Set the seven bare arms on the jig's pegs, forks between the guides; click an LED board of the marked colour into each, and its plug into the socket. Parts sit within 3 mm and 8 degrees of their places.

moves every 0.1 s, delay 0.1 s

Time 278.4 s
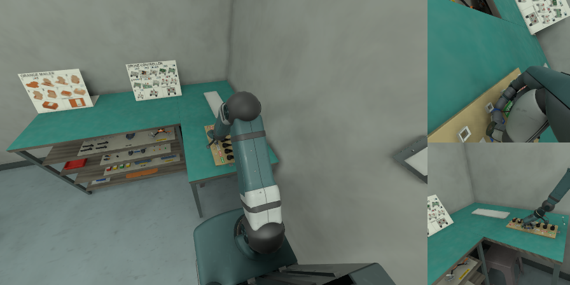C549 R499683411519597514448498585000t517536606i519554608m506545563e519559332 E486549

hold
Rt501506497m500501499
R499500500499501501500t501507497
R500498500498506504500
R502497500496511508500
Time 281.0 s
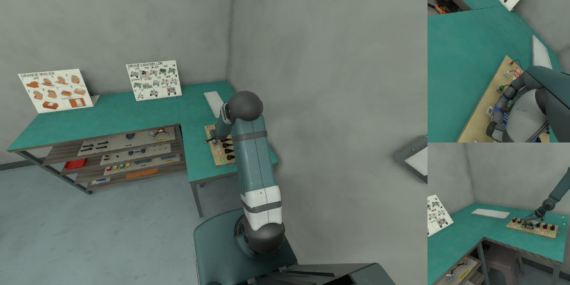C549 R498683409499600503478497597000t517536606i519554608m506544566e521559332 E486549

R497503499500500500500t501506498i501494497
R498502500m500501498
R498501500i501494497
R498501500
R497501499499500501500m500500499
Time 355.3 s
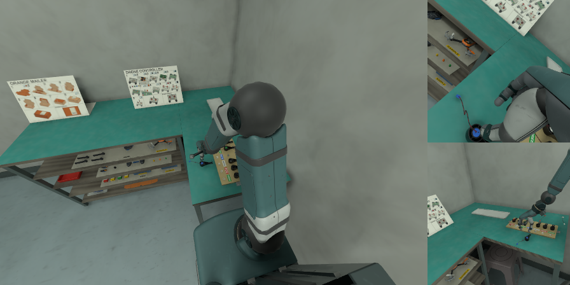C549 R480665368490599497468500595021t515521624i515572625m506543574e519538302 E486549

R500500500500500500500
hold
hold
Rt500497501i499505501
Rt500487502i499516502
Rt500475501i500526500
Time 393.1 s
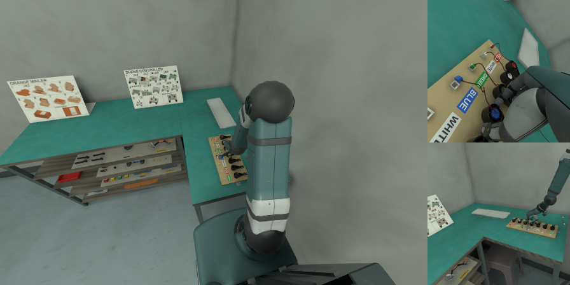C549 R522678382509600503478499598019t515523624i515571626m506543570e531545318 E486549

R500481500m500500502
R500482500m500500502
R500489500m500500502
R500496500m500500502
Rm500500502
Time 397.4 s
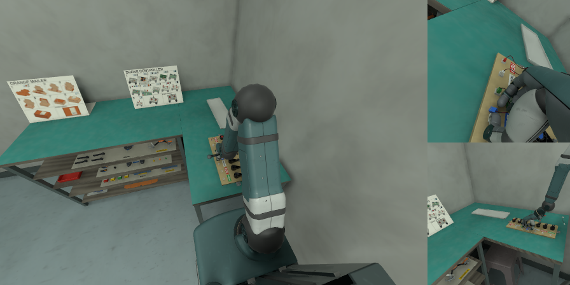C549 R505683380486599502496498600006t518532606i518562608m506543574e524549322 E486549

hold
R499501500t500505500i501495500
R498501500
Ri501495500
Ri501495500
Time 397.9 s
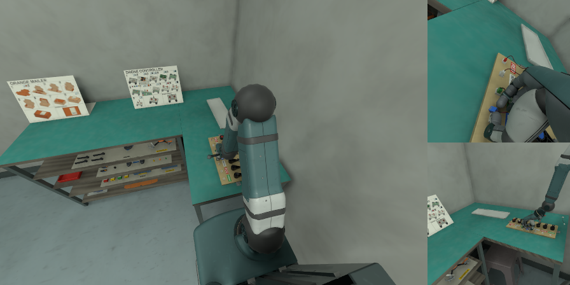C549 R505683380486599502495498600000t518535606i519558608m506543574e524549322 E486549

Ri500495500
Rt500501500i500497500
Rt500500499i500497498
R500501500t500503498i501495497m500500497
Rt500505497i501493496
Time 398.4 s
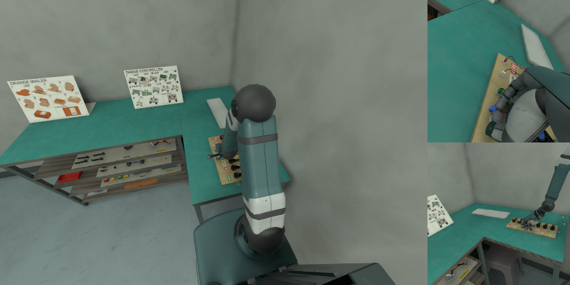C549 R505683380486599502495498600000t518536606i519555609m506543574e524549322 E486549

Rm500500497
Rt501503499i501496498m500500497
Rt501504499m500500497
Rt501505498i501495497m500500497
hold
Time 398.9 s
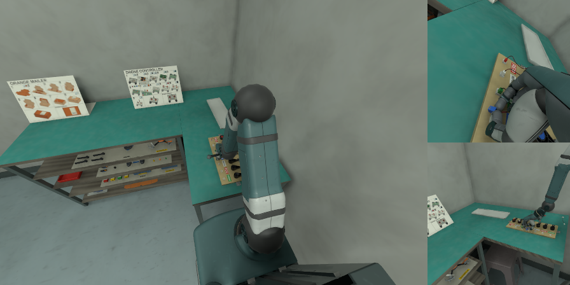C549 R505683380486599502495498600000t518536606i519553608m507543570e524549322 E486549

Ri501494497m500500497
R500499500500499499500
R503495500501497497500
R506492500501493494500t500506497m500500497
R509494500501489490500
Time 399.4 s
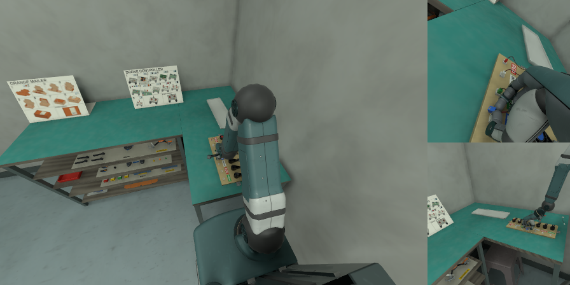C549 R506682380489599502492497600000t518536606i519553608m507543566e524548320 E486549

R511498500502486488500
R509504500501489490500t501506497i501494496m500501499
R505507500501494495500
hold
R501502500
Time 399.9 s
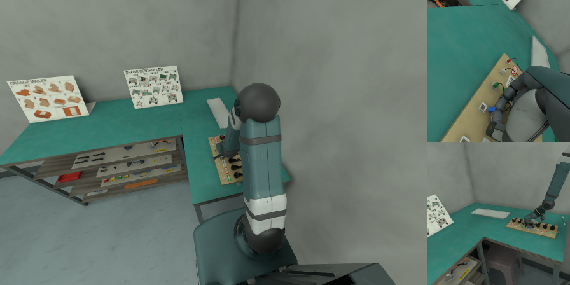C549 R510682380503600504475497597000t517536606i519553608m507544563e525548321 E486549

hold
hold
R498502499500498499500
R497502499500496498500
R496502499501492495500
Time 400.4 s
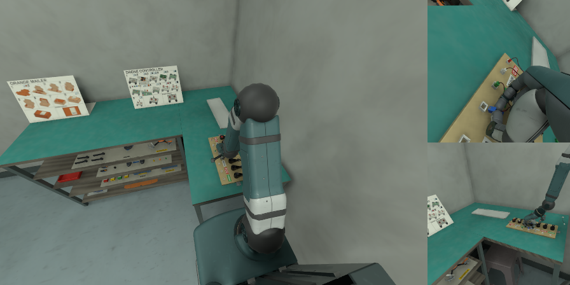C549 R510683380504600504474497597000t517536606i519553608m507544563e525548321 E486549

R496502499503487491500
R496502499504485490500
R496502499504485490500
R497503499503489492500
R497503499502493496500
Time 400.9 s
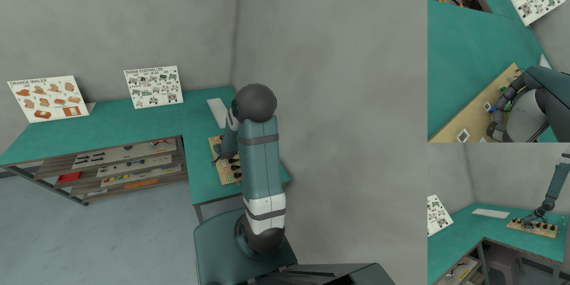C549 R508682380517598513452497588000t517536605i519554608m507544563e523548321 E486549

R496503499
R496502499
hold
R498503499
hold
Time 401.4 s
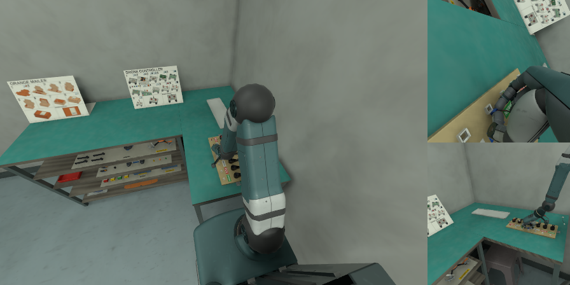C549 R507682380519597514449497586000t516536605i519554608m507544563e522548321 E486549

R499502500499501500500
R500501500497506504500
R502500500496511507500
R504499499496513509500
R504498499497514509500
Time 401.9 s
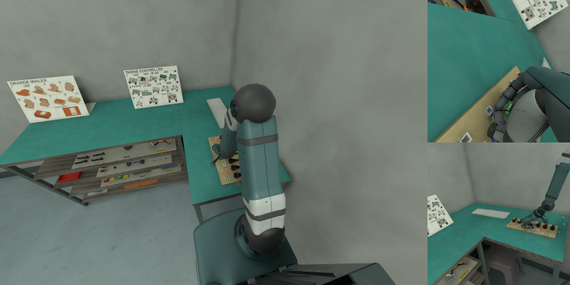C549 R507682380513599509458498591000t516536605i519554608m507544563e523548320 E486549

R503498499497514510500t502505499i501494497
R502499499497514510500t501504499i501496498
R501500500498509506500m500500501
hold
hold
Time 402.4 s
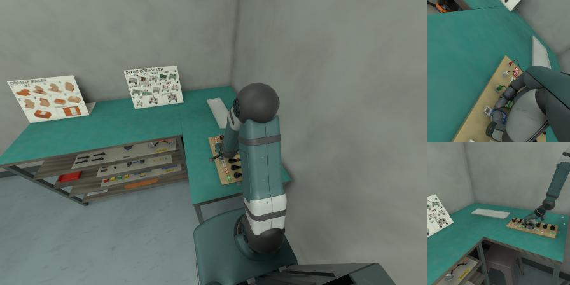C549 R508682379500600502478498598000t517536606i519553608m507544564e524547320 E486549

Rt500502499i500498499m500500501
Rt500501500i500499500m499500500
R500500500t500499500i500501500m500500499
Rt500496500i500503500m500500499
Rt500494500i500506500
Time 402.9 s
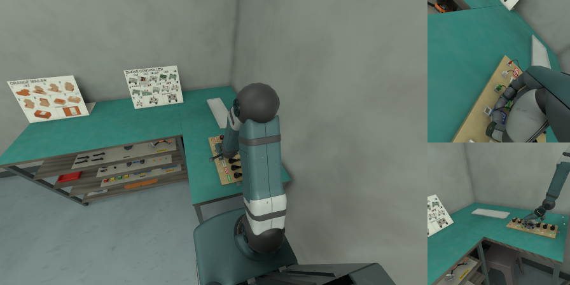C549 R508682379500600502478498597000t517536606i519554608m506544564e524547320 E486549

Rt500497500i499508500m500499505
Rm500499507
Rm500499507
Rm500500506
R500499500
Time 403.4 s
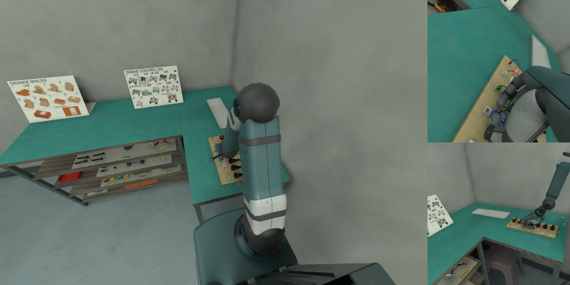C549 R508682379500600502478498597005t517532606i518562608m506543570e524547320 E486549

Rm500501503
hold
hold
R501504500500501501500
R502507500500502501500
R502506500
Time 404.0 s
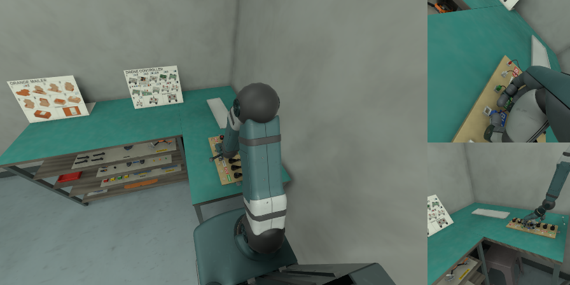C549 R508682379499600502479497598006t517532606i518562608m506544574e524548321 E486549

hold
hold
hold
R500500499t500505500i500494499
hold
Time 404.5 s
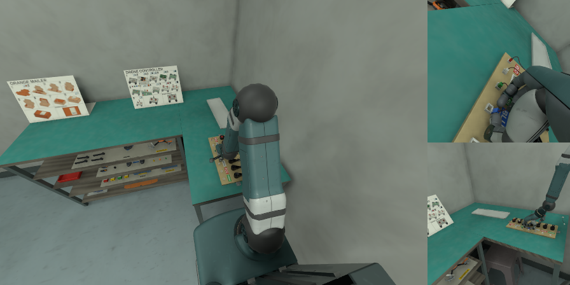C549 R508683379499600502480497598005t517532606i518562608m506544574e524549321 E486549

R500500499
Rt501497500i501495500
Ri500495500
hold
Rt500501499i500499499
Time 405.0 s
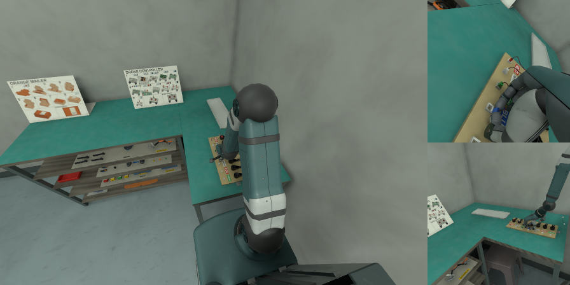C549 R508683379499600502479497598001t518532607i519554608m507544574e524548321 E486549

Rt500505498i501498498m500500499
R500500500t500507497i501496497m500500497
R498496501
R497493501500499500500t501506498i501495498m500500497
R498494500m500500497
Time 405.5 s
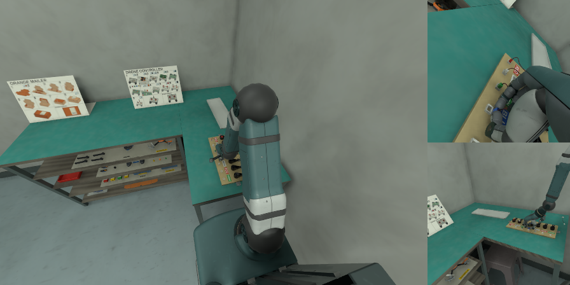C549 R508682379499600502479497598000t518535606i519553607m507544571e524548321 E486549

R499498500500499499500m500500497
Ri500494497m500500497
R500500500500500500500m500500497
hold
R499500500m500500497
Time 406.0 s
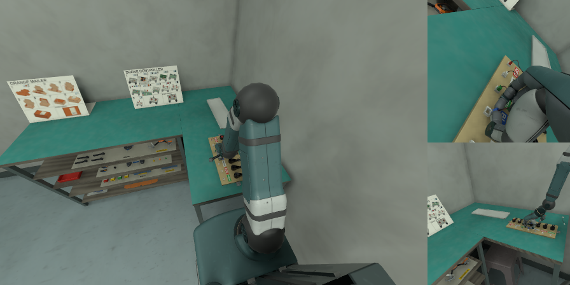C549 R507681379500600502478498598000t518535606i519553608m507544567e524547319 E486549

R498500500
R498501500m500500497
R498502500
R498503500500500500500
R499504500
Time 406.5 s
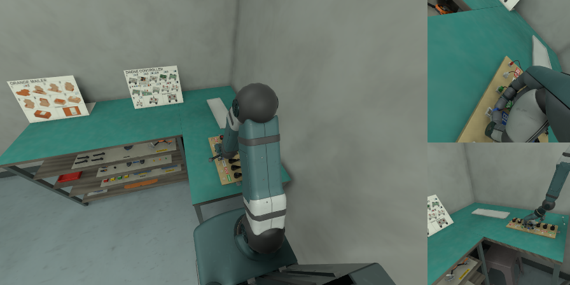C549 R506682379499600502478498598000t518535606i519553608m507544563e524548320 E486549

R499503499
R498503499
R498503499500500501500
R498502499
hold
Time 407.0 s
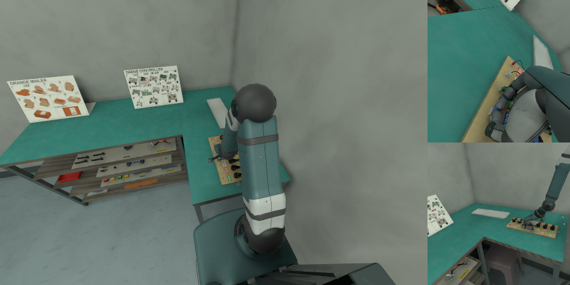C549 R506683378499600503478497598000t518535606i519553608m507544563e523548321 E486549

hold
hold
hold
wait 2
R501500500t500503499i501497499
Rt501500500i500499500
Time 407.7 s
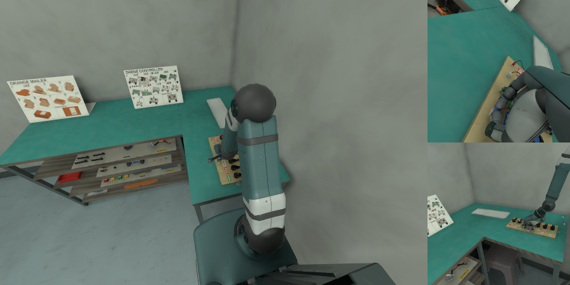C549 R505683378498600503478497598000t518535606i519553608m507544563e523548321 E486549

R502500500t500498500i500502500
R502499500500500500500t500495500i499504500
Rt500495501i499505500
R501497500t500497500
R499496500499501501500t500501500i500505500m500499505
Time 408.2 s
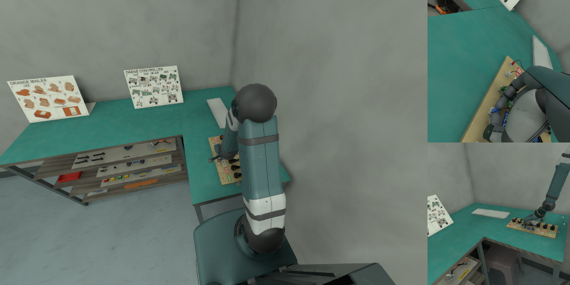C549 R506683378499600503478497598004t518531606i518557608m507544563e524548320 E486549

R498495499m500500506
R498496499500501501500m500501507
Rm500500506
R500500500m499500505
hold
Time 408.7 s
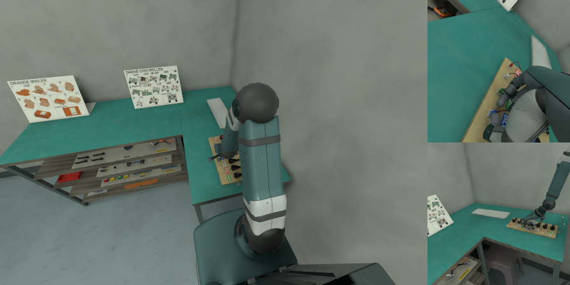C549 R505681378497600502480497598006t518532606i518562608m507544571e524547319 E486549

Rt499505500i500495500m500500502
Rm500500501
R501500501i500495500
Rt500502500i500494500
Ri501495500
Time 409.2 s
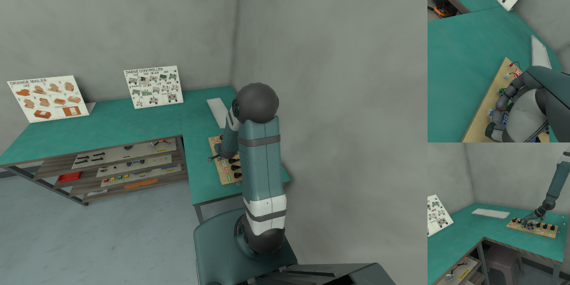C549 R506681378497600502480497598000t517536606i518557608m506544574e524547319 E486549

Rt500501500i501494499
Rt500496500i501494498
Rt500498500i500499499
Rt501509495i502491494m500500499
Rt503520488i504484487m500500497
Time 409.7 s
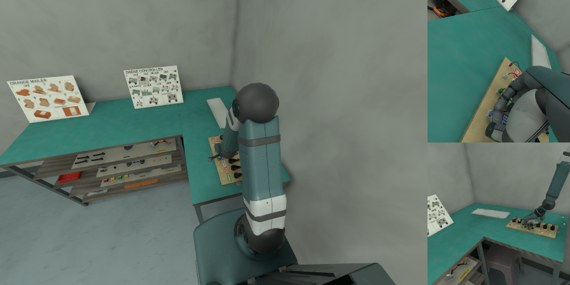C549 R506681378497600502480497598000t517535606i519552608m506544574e524547319 E486549

R500501500t504524483i506478481
R500504500t503522485i505480483m500500497
R500507500m500500497
R500509499m500500497
R500511500m500500497
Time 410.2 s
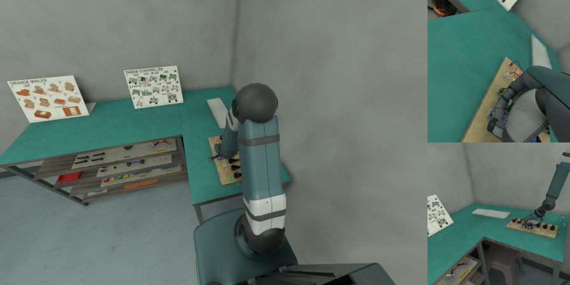C549 R506682379497600503480497598000t518541604i520549606m506544570e524548320 E486549

Rm500500497
Rm500500497
Rm500500497
R501511499m500500497
Rm500501498
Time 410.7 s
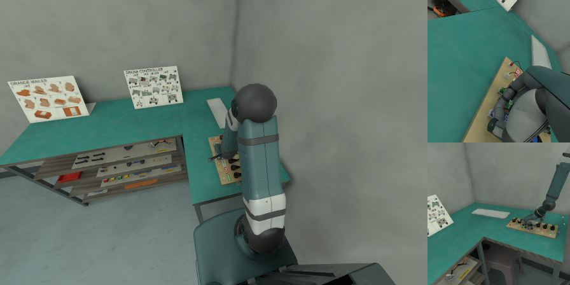C549 R505682379497600503480497598000t518541604i520549606m506544565e523548321 E486549

hold
Rm500501499
R501513500
R501514500
hold
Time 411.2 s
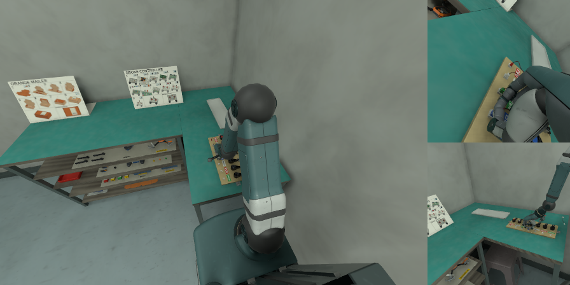C549 R505682379497600503480496598000t518541603i520549606m506545563e523548321 E486549

hold
R502514498
hold
R502514498
hold
R502514498
